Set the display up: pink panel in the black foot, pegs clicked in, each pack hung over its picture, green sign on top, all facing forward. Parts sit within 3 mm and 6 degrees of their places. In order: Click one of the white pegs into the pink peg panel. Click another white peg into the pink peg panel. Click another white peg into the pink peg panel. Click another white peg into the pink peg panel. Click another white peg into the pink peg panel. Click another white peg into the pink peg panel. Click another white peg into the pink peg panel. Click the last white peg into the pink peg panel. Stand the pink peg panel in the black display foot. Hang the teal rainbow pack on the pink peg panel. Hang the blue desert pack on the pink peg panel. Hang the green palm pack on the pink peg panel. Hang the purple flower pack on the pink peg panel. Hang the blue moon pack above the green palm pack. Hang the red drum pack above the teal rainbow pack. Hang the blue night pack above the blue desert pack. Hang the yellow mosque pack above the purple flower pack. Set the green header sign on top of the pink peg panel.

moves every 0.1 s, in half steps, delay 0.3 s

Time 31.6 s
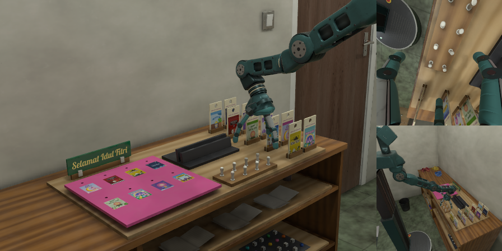C518 R556640640500600500450500587148t500416653i573542653m427542653e587558609

hold
R508502514500500506500t500506500i495497500m505497500
R523504533500498514500t500512500i490494500m510494500
R541504555501496522500t500511500i490494500m510494500
R558504571503494528500t500509500i491495500m509495500
R568500578507492532500t500506500i491495500m509495500
R576498576511490532500t500505500i491495500m509495500
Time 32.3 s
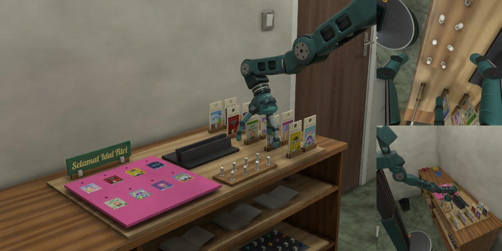C518 R558640645493600500450496586134t500425653i565538653m435538653e590559610

R582494570513488530500t500505500i491495500m509495500
R588490562517486526500t500507500i491495500m509495500
R593486556519484524500t500508500i491495500m509495500
R595484548521482521500t500508500i490494500m510494500
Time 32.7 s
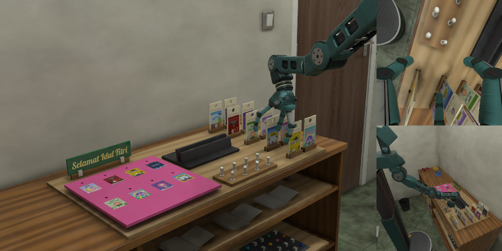C518 R573640661471596504447480582112t500433653i554531653m446531653e604565614

R599482539522478517500t500508500i490494500m510494500
R601480529522478511500t500508500i490494500m510494500
R605478521522476507500t500508500i489494500m511494500
R604476513524476505500t500509500i489494500m511494500
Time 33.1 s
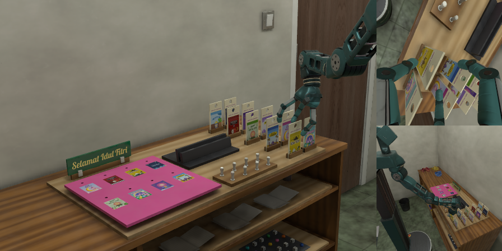C518 R590637671456589511443462573092t500442653i545526653m455526653e620570614

R604476503524474501500t500512500i489494500m511494500
R604478495522474497500t500512500i495497500m505497500
R604476489520474493500t500513499i495497499m505497499
R602476483520474491500t500513499
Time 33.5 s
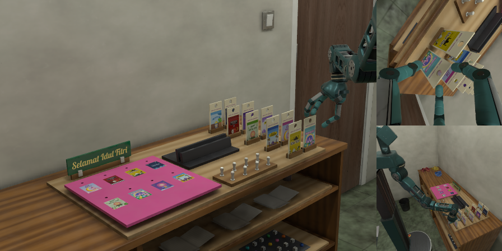C518 R612632676447583517435447555066t500452653i532519653m468519653e632575610

R599478477518474490500t500508497i487493495m513493495
R601478473516474486500t500501500i498499500m502499500
R599478467514474484500t500501500i499500500m501500500
R597478463512474482500t500513496i488493494m512493494
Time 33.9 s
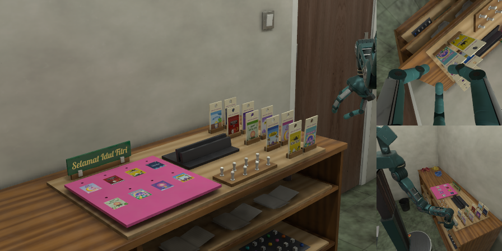C518 R637627673446582520423443530042t500470652i525514652m475514652e641579604

R595478460509476480500t500500501i503501501m497501501
R595478458507476480500t500502500i497498500m503498500
R593478454505478478500t500495503i509505504m491505504
R591478450503478476500
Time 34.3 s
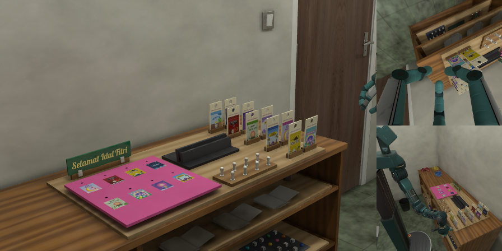C518 R658622666453586518413451509022t500478650i515509649m485509649e647582598

R589478448501480476500
R587478446499480476500
R585476442497482476500
R585474442495482474500
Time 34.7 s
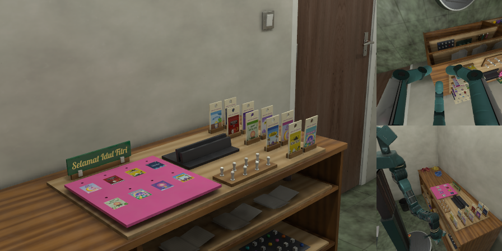C518 R679617656465593515406466492036t500473653i522513652m478513652e652583593

R582474440493484474500
R580474438493486474500
R578472434491486474500
R574472434489486476500
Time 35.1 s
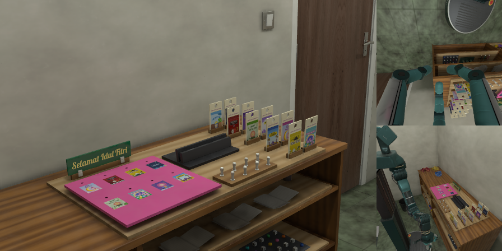C518 R695613644479597510404481482038t500473653i523514652m477514652e656584588

R555478451490490482500
R525490477
hold
hold
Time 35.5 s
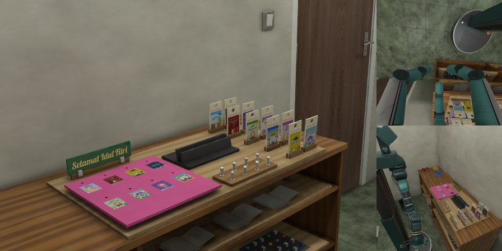C518 R714606629497600501404498471038t500473653i524514652m477514652e660585584

hold
hold
hold
hold
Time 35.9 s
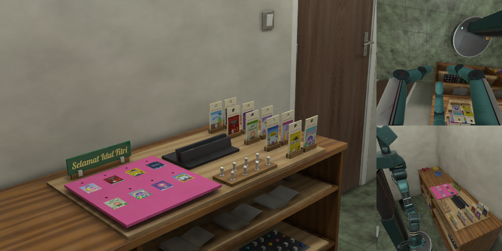C518 R715606627500600500405499470038t500473653i524514652m477514652e660585583

B500500505
B500500513
B500500522
R498500500 B500500530
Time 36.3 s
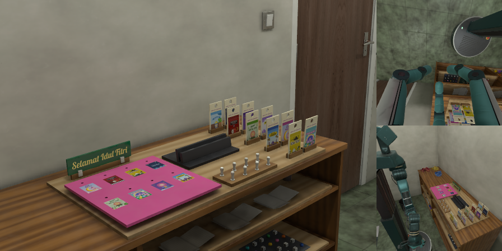C518 R715606627499600500404499470038t500473653i524514652m477514652e660585583

B500500539
B500500547
B500500553
R498500500 B500500559
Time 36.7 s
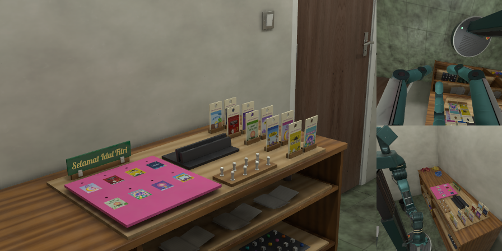C518 R709606632499600500407499464038t500473653i524514652m477514652e658585584

B500500565
B500500571
B500500575
B500500579
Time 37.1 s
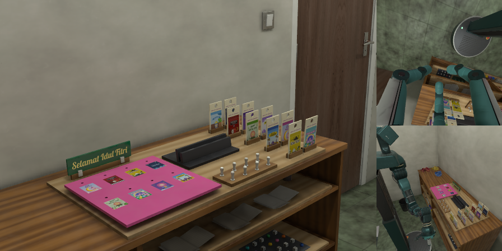C518 R692606642499600500414499449038t500473653i524514652m477514652e650585586

R498500500 B500500581
B500500584
B500500585
B500500585
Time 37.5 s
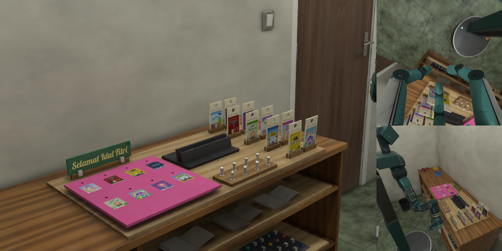C518 R668606650500600499428499431038t500473653i524514652m477514652e640585587

B500500584
B500500582
B500500580
B500500576
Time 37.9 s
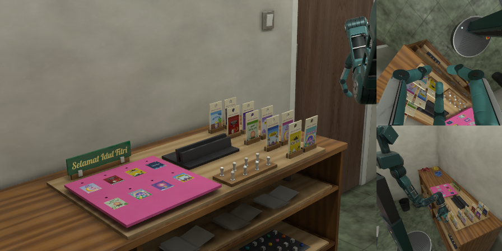C518 R639606653500600499447499415038t500473653i524514652m477514652e628585584

B500500572
B500500566
B500500561
B500500554
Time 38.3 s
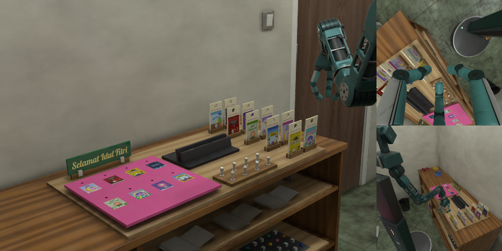C518 R612606649500600499468499405038t500473653i524514652m476514652e617585579

B500500548
R502498502 B500500540
B500500532
B500500523
